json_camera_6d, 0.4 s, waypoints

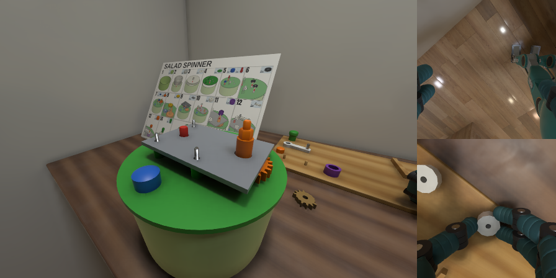R 379 102 228, -1 91 41, -100 2 -6, 15, tips 0 -17 145, 12 15 146, -12 16 146. L -437 -50 -101, -1 91 42, 97 -9 22, 112, tips 0 65 146, 12 -64 147, -12 -64 147. Base. Head -14 24. Camera 215, 0 -91 -41
{"right": {"position": [0.379, 0.102, 0.228], "rotation": [0.063, 0.409, -0.910, -0.998, 0.018, -0.061], "gripper": 0.015, "thumb": [0.000, -0.017, 0.145], "index": [0.012, 0.015, 0.146], "middle": [-0.012, 0.016, 0.146]}, "left": {"position": [-0.437, -0.050, -0.101], "rotation": [-0.234, -0.410, 0.882, 0.972, -0.092, 0.215], "gripper": 0.112, "thumb": [0.000, 0.065, 0.146], "index": [0.012, -0.064, 0.147], "middle": [-0.012, -0.064, 0.147]}, "base": [0.000, 0.000, 0.000], "head": [-0.244, 0.421]}

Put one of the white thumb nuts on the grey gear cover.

{"right": {"position": [0.378, 0.102, 0.228], "rotation": [0.063, 0.410, -0.910, -0.998, 0.010, -0.064], "gripper": 0.001, "thumb": [0.000, -0.006, 0.141], "index": [0.012, 0.008, 0.144], "middle": [-0.012, 0.006, 0.142]}, "left": {"position": [-0.437, -0.050, -0.102], "rotation": [-0.234, -0.410, 0.882, 0.972, -0.092, 0.215], "gripper": 0.112, "thumb": [0.000, 0.066, 0.146], "index": [0.012, -0.064, 0.147], "middle": [-0.012, -0.065, 0.147]}, "base": [0.000, 0.000, 0.000], "head": [-0.244, 0.421]}
